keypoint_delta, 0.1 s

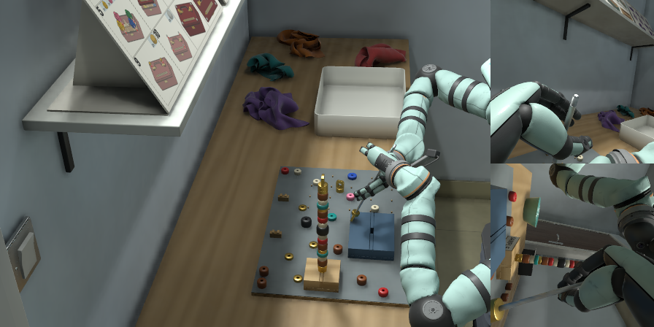R 224 1038 1459, -87 40 -27, 6 -46 -88, 0, tips 13 35 104, 20 43 105, 5 43 104. L 274 939 1488, 14 45 88, 86 39 -33, 24, tips 13 -21 104, 18 -57 105, 3 -58 105. Base. Camera 1176, -3 54 84, 100 5 0

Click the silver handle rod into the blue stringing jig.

R505500498t500502499i500498499m500500500 L502498499t500500500i500500500m500500500 B500500500
